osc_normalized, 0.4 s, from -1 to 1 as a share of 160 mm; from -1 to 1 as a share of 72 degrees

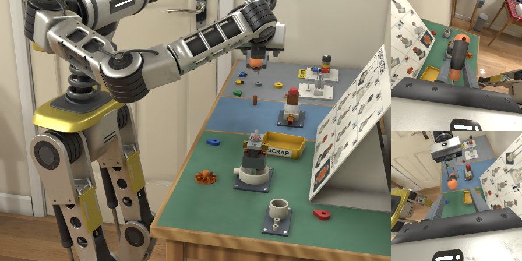R 471 19 309, -23 78 -57, 96 29 0, 60. L 421 139 235, 25 -78 -57, -96 -30 -1, 30. Base. Camera 944 -1324 753, -39 82 -42, 90 43 1

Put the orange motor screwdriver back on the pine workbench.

[0.000, 0.000, 0.000, 0.000, 0.000, 0.000, -0.09, -0.265, 0.340, -0.373, 0.131, 0.041, 0.009, 1.00, 0.000, 0.000, 0.000]
